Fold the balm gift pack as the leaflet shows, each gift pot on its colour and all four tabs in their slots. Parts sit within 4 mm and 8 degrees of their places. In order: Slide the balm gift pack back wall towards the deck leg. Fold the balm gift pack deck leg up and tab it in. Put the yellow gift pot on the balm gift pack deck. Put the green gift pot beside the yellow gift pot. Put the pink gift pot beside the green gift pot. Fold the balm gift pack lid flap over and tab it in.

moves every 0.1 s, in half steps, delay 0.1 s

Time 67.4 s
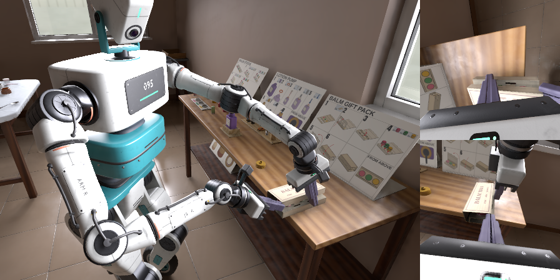C528 R563647416579550535541499409001e448613349 L593650424535593515416538462000e524573472

hold
hold
R502506495
R504506492
R506506487
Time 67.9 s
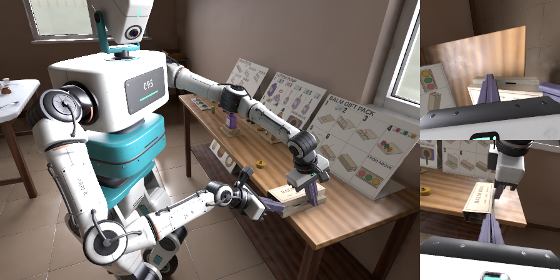C528 R563647415579550536542500409001e448613349 L593650424535593515416538462000e524573472

R506508487
R502512495
R500512500
R499512503
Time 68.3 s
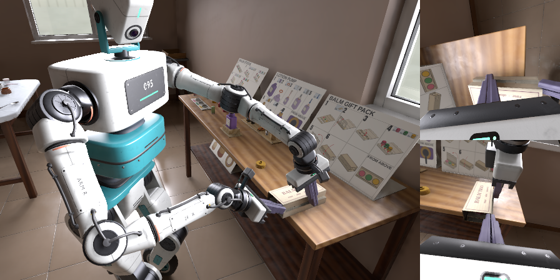C528 R563649414579550536542500409001e448613349 L593650424535593515416538462000e524573472

hold
R499504503
R499498503
hold
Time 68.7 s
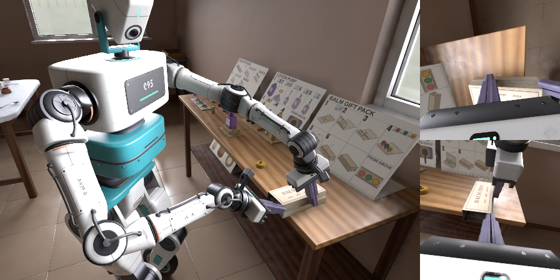C528 R563649414579550536541500409001e448613349 L593650424535593515416538462000e524573472

hold
R500498500 L501498502
R503500501 L500478500
R512500504 L498448501502502499500e514470514
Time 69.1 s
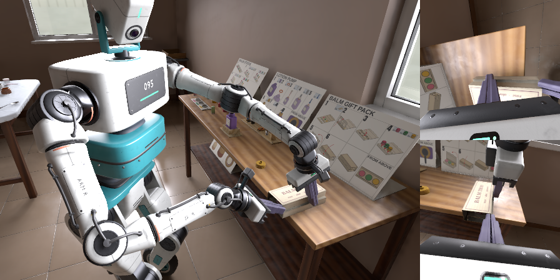C528 R563649415579551536541500409001e448613349 L593649424534593515415537462000e524573472

R522500509 L491430505504506501540e517456530
R538500516 L477438519512524504540
R547500519 L467452531519542506540
R543500519 L461456539524550506540
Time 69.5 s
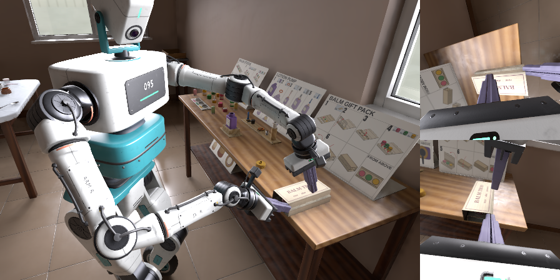C528 R570649417578551536542500409001e452612352 L589636426535592516411539476000e528566479

R530500513 L455456546524552508540
R515500505 L453456547527552510535
L455458546526548508500
L462466537522540507500
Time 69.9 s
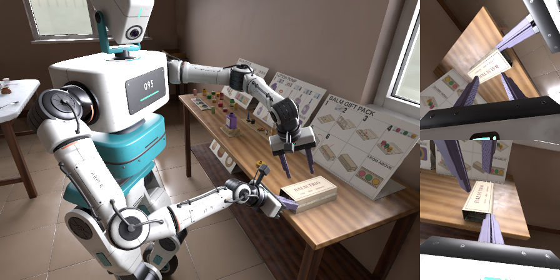C528 R575649419578551536542500409001e458610356 L580626436538590519408535519064e532560494

R500500500500500500517 L473476527515528505500
L485488512508514504500
L495496504503504503500
hold
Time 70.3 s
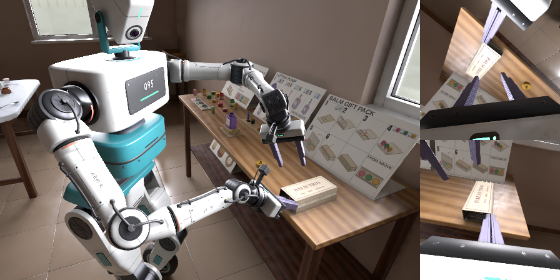C528 R575649419578551536542500409001e458610356 L575621441539590520412530538064e533556501

hold
hold
R497500499
R487500494
R476500487
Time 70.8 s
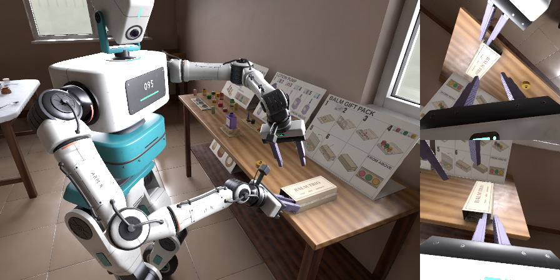C528 R575649419578551536542500409018e458610356 L575621441539590520412529538064e533556501

R460496483
R447490477500500500540
R439486471500500500540
R439482471500500500540
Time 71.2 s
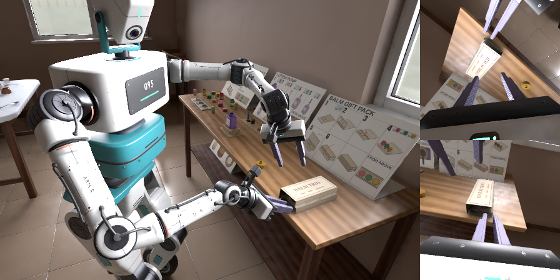C528 R567647415578551536541500409018e451612350 L575621441539590520412529538064e533556501

R450484478500500500540
R464486483500500500527
R482494492
R495500498
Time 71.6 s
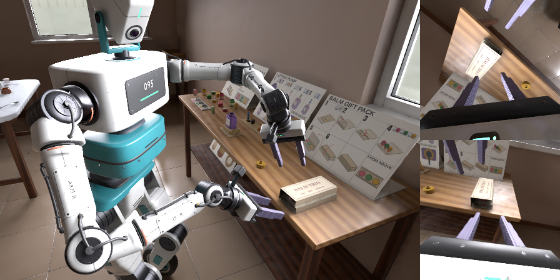C528 R555644410579551535541499409058e441612343 L575621441539590520412529538064e533556501

hold
R500500500
hold
hold
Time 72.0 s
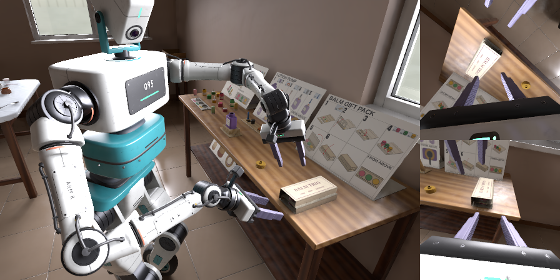C528 R555644410579551535541500409064e440612343 L575621441539590520412529538064e533556501

hold
hold
hold
hold
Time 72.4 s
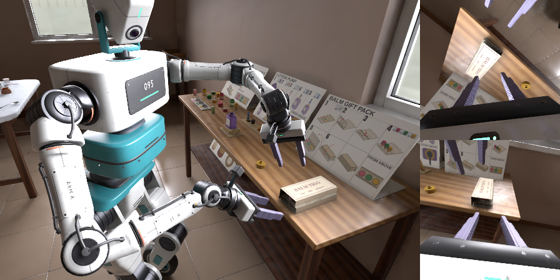C528 R555644410579551535541500409064e440612343 L575621441539590520412529538064e533556501

hold
hold
hold
hold
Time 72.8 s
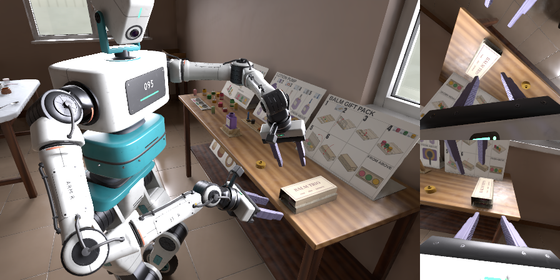C528 R555644410579551535541500409064e440612343 L575621441539590520412529538064e533556501

done
